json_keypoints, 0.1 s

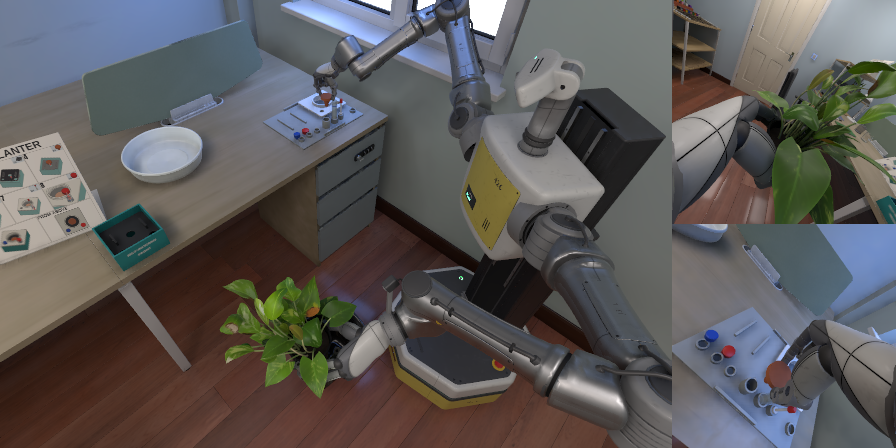R 452 -695 903, -9 -10 -99, 73 -68 0, 26, tips 14 20 134, 16 76 136, 7 49 68, -11 46 60. L 619 334 982, 78 -45 -43, -50 -87 0, 71, tips 12 -9 134, 25 -99 137, 8 -92 135, -11 -47 60. Base. Camera 622 644 1681, -11 -65 -75, -99 15 1
{"right": {"points": [463.6, -683.1, 1022.0, 435.7, -679.4, 903.2, 469.0, -710.7, 903.1], "thumb": [13.6, 20.2, 133.7], "index": [16.3, 75.6, 135.6], "middle": [6.9, 48.8, 67.6], "ring": [-10.8, 46.2, 60.2]}, "left": {"points": [525.3, 388.0, 1033.8, 596.4, 294.7, 981.8, 641.7, 373.7, 981.7], "thumb": [11.7, -8.7, 134.0], "index": [24.9, -99.4, 137.4], "middle": [7.7, -92.5, 135.4], "ring": [-10.7, -47.0, 60.2]}, "base": [0.0, 0.0, 0.000]}

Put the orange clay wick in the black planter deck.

{"right": {"points": [464.4, -682.6, 1041.0, 441.3, -684.3, 922.2, 463.7, -705.3, 922.1], "thumb": [14.6, 34.6, 131.2], "index": [18.2, 60.2, 131.9], "middle": [6.9, 48.1, 68.0], "ring": [-10.8, 45.4, 60.7]}, "left": {"points": [524.9, 387.9, 1034.5, 599.8, 301.1, 982.4, 637.6, 367.1, 982.4], "thumb": [8.7, -24.7, 133.0], "index": [24.9, -99.6, 137.4], "middle": [8.0, -78.4, 132.3]}, "base": [0.1, 0.2, 0.000]}
